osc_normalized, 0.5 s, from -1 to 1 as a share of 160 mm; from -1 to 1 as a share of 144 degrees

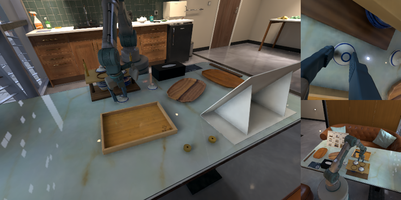R 397 -347 771, -14 26 -96, 28 94 21, 45. Base. Camera 988 -703 1187, -60 57 -56, 71 71 -3

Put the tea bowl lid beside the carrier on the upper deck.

[0.002, 0.001, -0.001, -0.002, 0.000, 0.000, 1.00, 0.000, 0.000, 0.000]
